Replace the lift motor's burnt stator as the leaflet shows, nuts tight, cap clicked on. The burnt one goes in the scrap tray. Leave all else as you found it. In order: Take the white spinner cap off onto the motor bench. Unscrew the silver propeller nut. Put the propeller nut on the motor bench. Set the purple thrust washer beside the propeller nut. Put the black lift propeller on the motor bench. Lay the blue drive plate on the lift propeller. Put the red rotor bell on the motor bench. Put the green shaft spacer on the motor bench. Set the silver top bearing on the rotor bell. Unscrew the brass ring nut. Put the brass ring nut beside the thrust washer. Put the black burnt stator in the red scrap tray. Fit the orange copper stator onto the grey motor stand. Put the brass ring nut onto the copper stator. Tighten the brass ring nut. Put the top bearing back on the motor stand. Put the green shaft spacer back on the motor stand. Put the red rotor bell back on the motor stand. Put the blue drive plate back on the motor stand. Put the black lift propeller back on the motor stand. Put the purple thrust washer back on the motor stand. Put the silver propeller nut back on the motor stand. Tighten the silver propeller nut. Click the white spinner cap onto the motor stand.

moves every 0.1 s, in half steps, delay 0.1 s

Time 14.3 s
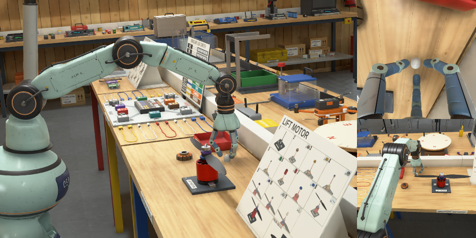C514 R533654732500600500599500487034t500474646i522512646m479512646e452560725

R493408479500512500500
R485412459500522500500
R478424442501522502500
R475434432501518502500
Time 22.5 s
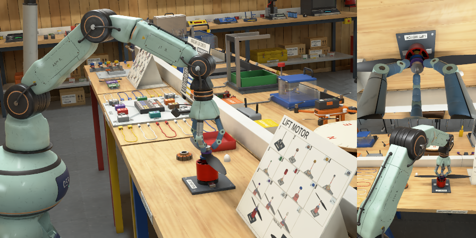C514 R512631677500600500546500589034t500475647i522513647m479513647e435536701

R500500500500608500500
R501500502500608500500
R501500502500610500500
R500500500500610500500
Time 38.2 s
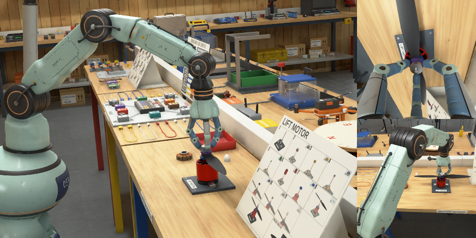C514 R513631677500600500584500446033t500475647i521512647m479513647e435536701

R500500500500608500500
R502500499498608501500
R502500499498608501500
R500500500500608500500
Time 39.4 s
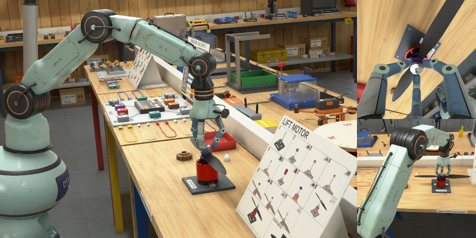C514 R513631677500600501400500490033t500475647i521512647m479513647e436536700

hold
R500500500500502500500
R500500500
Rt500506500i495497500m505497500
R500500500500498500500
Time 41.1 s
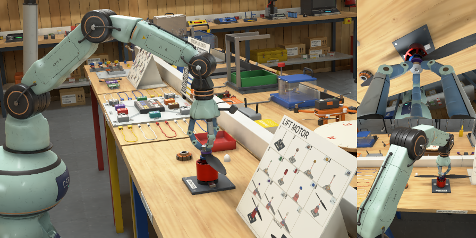C514 R513631677500600500449500414021t500482647i515510646m482510647e436536701

R500498500502390499500
R500498500502390499500
R500498500500390500500
R500498500500390500500
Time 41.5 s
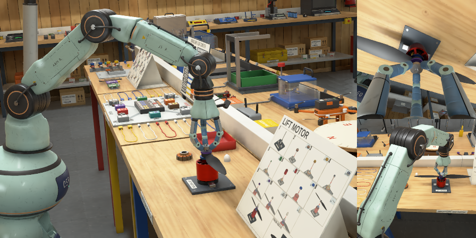C514 R513631677500600500529500404021t500482647i515510646m483510647e435536701

R499498498500390500500
R499498498502390499500
R499498498502392499500
R499500498500392500500
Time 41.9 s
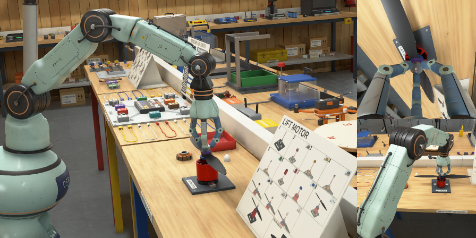C514 R512631677500600500590500457021t500482647i516509646m483510647e435536701

R499498498500392500500
R500498500500390500500m517491491
R499500498500392500500
R499498498500390500500
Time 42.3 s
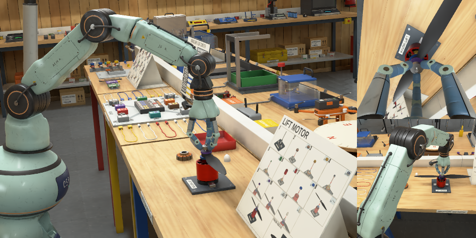C514 R512631677500600500593500537021t500482647i516509647m483510647e435536701

R501498497500390500500
R501498497500392500500
R501498497500392500500
R502500499500390500500
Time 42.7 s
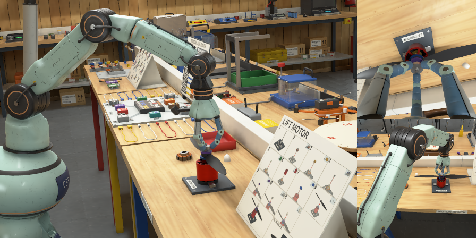C514 R512630677500600500545500589021t500482646i516509647m484510647e435536701

R502500499500390500500
R502498499500392500500
R502498499500392500500m516489491
R502498499500392500500
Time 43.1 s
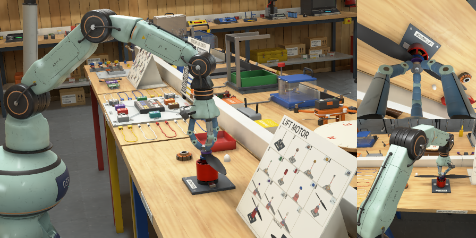C514 R513630677500600500464500593021t500483646i516510647m484511647e436536701

R500498500500398500500
R500500500500438500500
R501500497502478499500
Rt500511495i486490492m515492493
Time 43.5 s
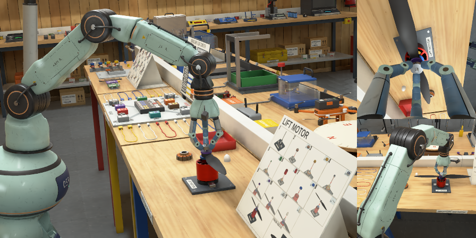C514 R513630677500600500413500549021t500483646i516510647m483510647e436536700

R500498500499500498500t500512494i484489490m517491491
Rt500513494m518490490
Rt500511495i486490492m516492492
Rt500509496i489492494m513493494
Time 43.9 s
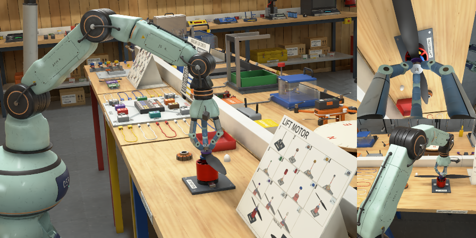C514 R513630677501600500413500549022t500482646i516510647m483510647e435536701

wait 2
R502498499i488491494
hold
Ri487491493m514492493
Rt500511495i485490492m515491492
Rt500512494i484489490m517490491
R499498498500502500500t500506497i492494496m509495496
R499498498500504500500t500499500i500500501m500500501
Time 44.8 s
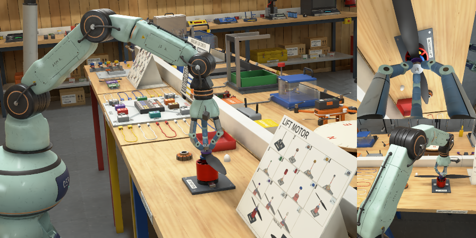C514 R513630677500600500413500549022t500482646i516510647m483510647e435536701

R502498499500506500500t500498500i502501500m498501500
R502498499500508500500t500496500i504502500m497502500
R500500500500532500500t500494500i504502499m496502499
R498500501500572500500t500495500i504502499m497501499
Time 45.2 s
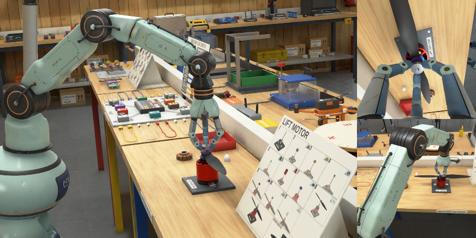C514 R513630677501600500420500560029t500478647i519512647m480512647e435536700

R498500501500600500500i502501500m499500499
R500500500500608500500i501500500
R500500500500608500500
R500500500501608502500
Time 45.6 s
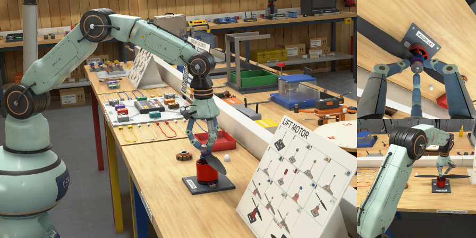C514 R513630677501600500486500599034t500475646i522513647m479513647e435535701

R500500500501608502500
R498502501500608500500
R498502501498610501500
R500500500498608501500
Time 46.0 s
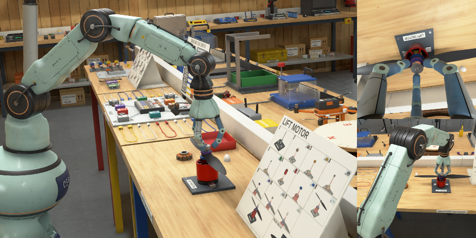C514 R512630677500600500564500577033t500475646i522513647m479513647e435536701

R500500500500608500500
R500500500500610500500
R500500500500610500500
R501500502500608500500
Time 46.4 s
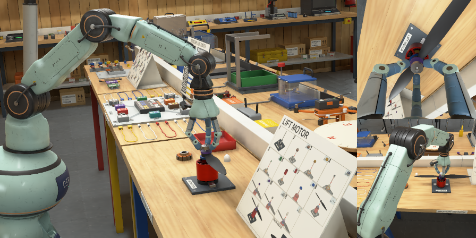C514 R512630677500600500600500505033t500475646i522513647m479513647e435536701

R501500502500608500500
R500500500500608500500
R500500500500608500500
R500500500500610500500
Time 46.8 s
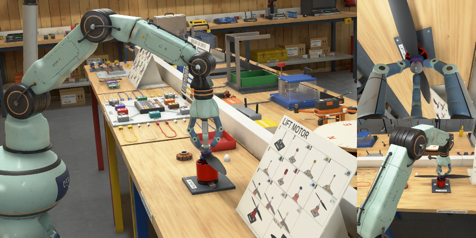C514 R512630677500600500578500438033t500475646i522513647m479513647e435536701

R500500500500608500500
R502500499498608501500
R502500499498610501500
R500500500500610500500
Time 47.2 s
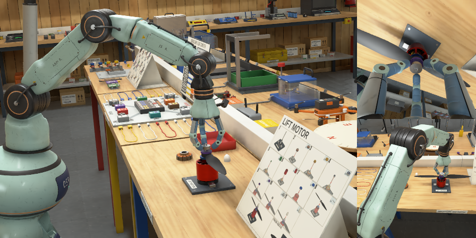C514 R513630677500600500497500400033t500475646i522513647m479513647e436536701

R500500500499608498500
R500500500497610499500
R500498500500608500500
R500498500500608500500
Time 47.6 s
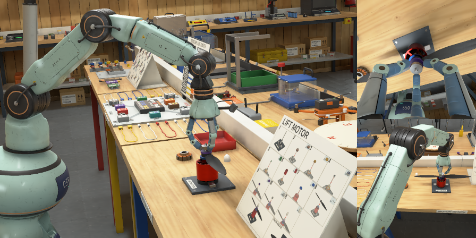C514 R513630677500600500425500434033t500475646i522513647m479513647e435536701

R499500498500610500500
R500502500500608500500
R500500500500584500500
R500500500500542500500
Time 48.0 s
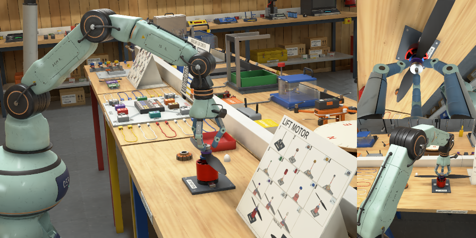C514 R513630677500600500400500504033t500475646i522513647m479513647e435536700

hold
hold
hold
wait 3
R500502500
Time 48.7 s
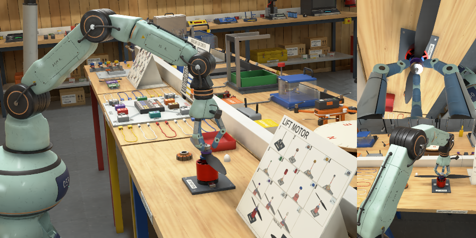C514 R513630677500600500400500509033t500475646i522513647m479513647e435536700

hold
hold
hold
R500500500498498501500t500505500i495497500m504497500
R500500500498496501500
